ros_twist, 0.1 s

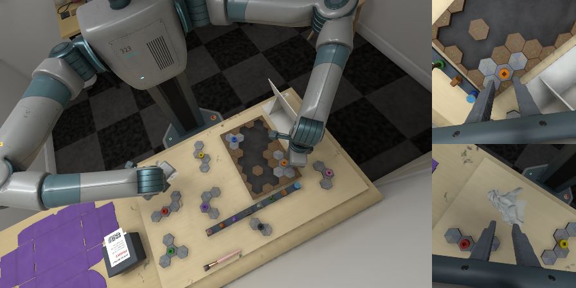R 487 -177 957, -31 -15 -94, -42 91 0, 34. L 640 306 922, 0 0 -100, -83 56 0, 38. Base. Camera 778 36 1700, -40 5 -91, 43 89 -14

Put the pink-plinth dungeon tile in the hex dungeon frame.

right_twist: {linear: {x: 0.000, y: 0.000, z: 0.000}, angular: {x: 0.00, y: 0.00, z: 0.00}}
right_gripper: {position: 0.034}
left_twist: {linear: {x: 0.140, y: 0.172, z: 0.042}, angular: {x: 0.00, y: -0.02, z: 1.13}}
left_gripper: {position: 0.043}
cmd_vel: {linear: {x: 0.000, y: 0.000}, angular: {z: 0.00}}
